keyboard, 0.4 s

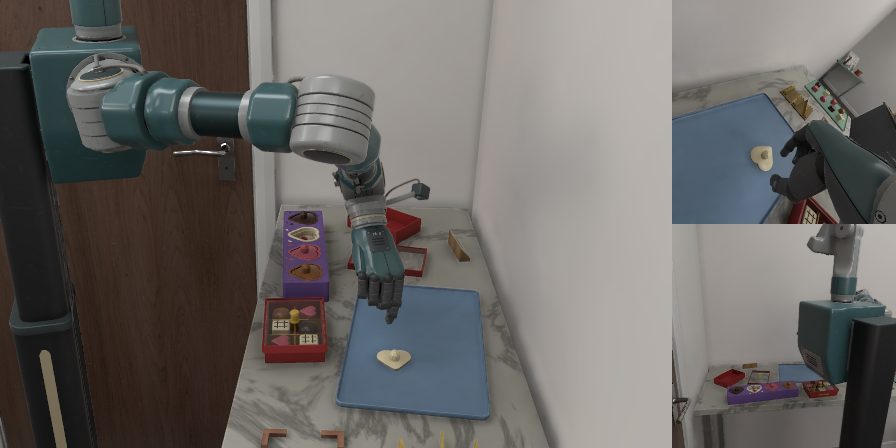R 90 628 1030, 0 100 0, 27 0 -96, 17, tips 15 24 124, 15 69 126, 6 43 74, -10 40 66, -21 39 59. Base. Camera 716, 1 42 91, 100 -1 0

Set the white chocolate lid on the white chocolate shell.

> d14 f29 s29 x1
